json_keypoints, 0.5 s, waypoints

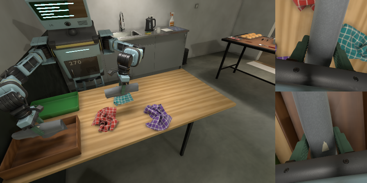R 670 -247 124, 1 20 -98, 100 -2 1, 49. L 585 219 191, -1 -21 -98, -100 0 1, 49. Base. Camera 1277 91 681, -76 26 -59, 35 94 -4
{"right": {"points": [668.5, -271.0, 241.7, 635.3, -246.1, 123.9, 704.4, -247.3, 124.5]}, "left": {"points": [586.7, 244.7, 308.0, 550.9, 219.3, 191.1, 619.9, 219.3, 190.4]}, "base": [0.0, 0.0, 0.000]}

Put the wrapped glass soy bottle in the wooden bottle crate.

{"right": {"points": [671.3, -270.7, 205.2, 642.5, -246.4, 87.5, 701.9, -246.5, 87.9]}, "left": {"points": [586.2, 244.8, 309.4, 555.4, 219.4, 192.5, 614.6, 219.3, 191.9]}, "base": [0.0, -0.2, 0.000]}
